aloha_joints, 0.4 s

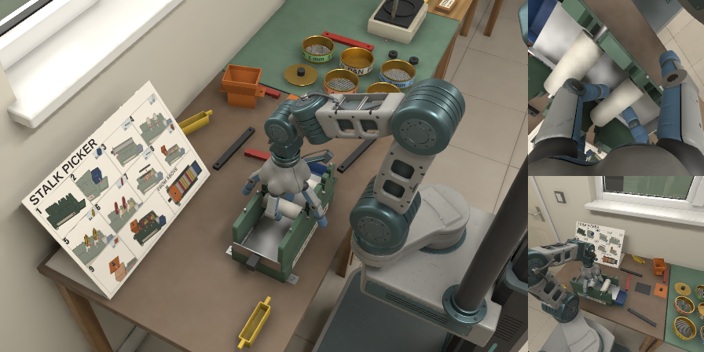R joints -58 60 -14 139 0 55 -93, 376 131 107, 0 0 -100, 0 100 0, 38, tips 0 -28 157, 98 0 156, 0 29 157, -98 0 155. Torso joints 509. Camera 43 846 1115, 31 -58 -75, -88 -47 0
[-1.005, 1.049, -0.238, 2.424, -0.001, 0.958, -1.615, 0.24, 0.000, -0.028, 0.157, 0.098, 0.000, 0.156, 0.000, 0.029, 0.157, -0.098, 0.000, 0.155, 0.509]

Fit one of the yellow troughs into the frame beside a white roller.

[-1.006, 1.049, -0.249, 2.414, -0.001, 0.978, -1.614, 0.30, 0.000, -0.034, 0.157, 0.122, 0.000, 0.140, 0.000, 0.033, 0.157, -0.122, 0.000, 0.140, 0.509]
